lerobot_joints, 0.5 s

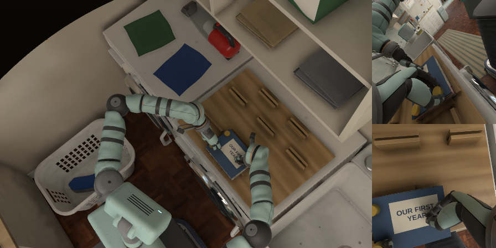R joints 114 30 -100 66 -76 82 -96, 553 63 911, -41 66 -62, 33 -53 -78, 0, tips 12 31 103, 17 39 104, 4 36 103. L joints 88 74 -73 104 134 -64 -23, 511 181 913, 0 1 -100, -15 99 1, 18, tips 15 -25 104, 21 -55 105, 6 -55 104. Torso joints 171. Base. Camera 277 -300 2485, 12 37 -92, 79 -60 -13
{"right_j1.pos": 114.0, "right_j2.pos": 30.0, "right_j3.pos": -99.6, "right_j4.pos": 65.8, "right_j5.pos": -75.5, "right_j6.pos": 81.8, "right_j7.pos": -96.0, "right_grip.pos": 0, "right_thumb_x.pos": 12.1, "right_thumb_y.pos": 31.0, "right_thumb_z.pos": 103.3, "right_index_x.pos": 17.4, "right_index_y.pos": 38.8, "right_index_z.pos": 104.3, "right_middle_x.pos": 3.9, "right_middle_y.pos": 36.4, "right_middle_z.pos": 103.0, "left_j1.pos": 88.4, "left_j2.pos": 73.6, "left_j3.pos": -73.2, "left_j4.pos": 103.7, "left_j5.pos": 133.8, "left_j6.pos": -64.1, "left_j7.pos": -22.6, "left_grip.pos": 22, "left_thumb_x.pos": 14.9, "left_thumb_y.pos": -24.6, "left_thumb_z.pos": 104.1, "left_index_x.pos": 20.5, "left_index_y.pos": -54.6, "left_index_z.pos": 105.1, "left_middle_x.pos": 5.7, "left_middle_y.pos": -55.3, "left_middle_z.pos": 104.3, "t1.pos": 171.0, "forward.pos": 0.0, "left.pos": 0.0, "turn_left.pos": 0.0}

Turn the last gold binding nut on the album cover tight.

{"right_j1.pos": 113.7, "right_j2.pos": 30.2, "right_j3.pos": -99.3, "right_j4.pos": 66.1, "right_j5.pos": -75.4, "right_j6.pos": 81.4, "right_j7.pos": -95.8, "right_grip.pos": 0, "right_thumb_x.pos": 12.1, "right_thumb_y.pos": 34.3, "right_thumb_z.pos": 102.2, "right_index_x.pos": 17.8, "right_index_y.pos": 40.4, "right_index_z.pos": 104.5, "right_middle_x.pos": 2.8, "right_middle_y.pos": 41.0, "right_middle_z.pos": 104.6, "left_j1.pos": 88.9, "left_j2.pos": 64.1, "left_j3.pos": -70.7, "left_j4.pos": 88.5, "left_j5.pos": 154.9, "left_j6.pos": -90.9, "left_j7.pos": -48.7, "left_grip.pos": 30, "left_thumb_x.pos": 14.3, "left_thumb_y.pos": -20.6, "left_thumb_z.pos": 104.6, "left_index_x.pos": 20.7, "left_index_y.pos": -57.7, "left_index_z.pos": 105.4, "left_middle_x.pos": 5.7, "left_middle_y.pos": -58.5, "left_middle_z.pos": 104.5, "t1.pos": 170.1, "forward.pos": 0.0, "left.pos": 0.1, "turn_left.pos": 0.0}
